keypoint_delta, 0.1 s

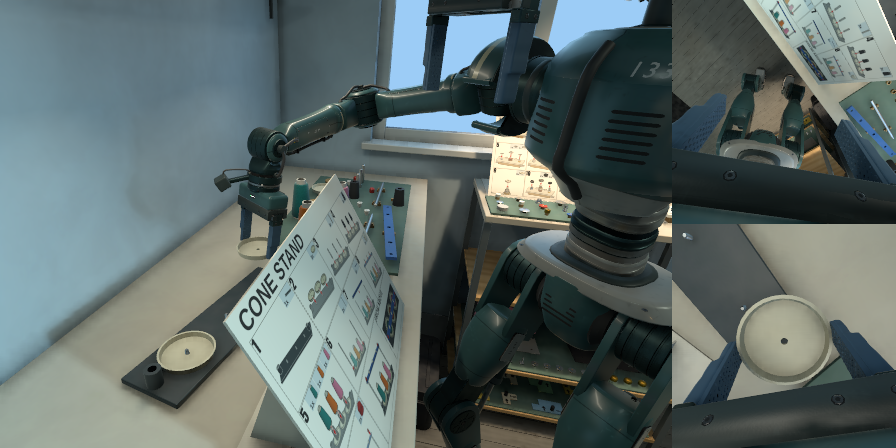R -153 386 718, -13 99 -11, -69 -1 73, 88. L 150 38 469, 0 100 0, -43 0 90, 110. Base. Camera 1295, 1 42 91, 100 -3 0

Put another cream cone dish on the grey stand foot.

R501504493496500504504500495 L500500500 B500500500
